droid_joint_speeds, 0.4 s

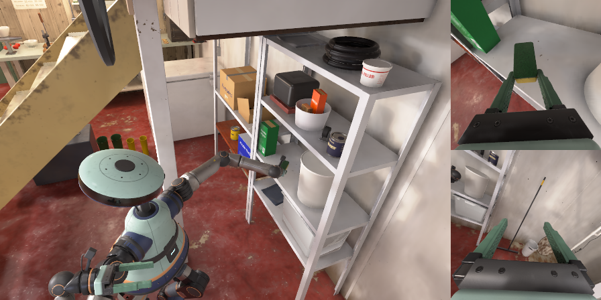R joints 45 67 47 139 -69 86 7, 261 -250 1171, 82 57 -7, 55 -72 42, 80. L joints 110 75 -122 67 -137 76 87, 413 769 848, 0 82 -57, 100 -5 -7, 47. Torso joints 173. Camera 643 -558 1938, -34 74 -59, 91 42 1

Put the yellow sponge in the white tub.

[0.00, 0.00, 0.00, 0.00, 0.00, 0.00, 0.00, 0.00, 0.43, 0.94, 0.32, 1.41, -0.44, 0.28, -1.21, 0.46, 0.000]
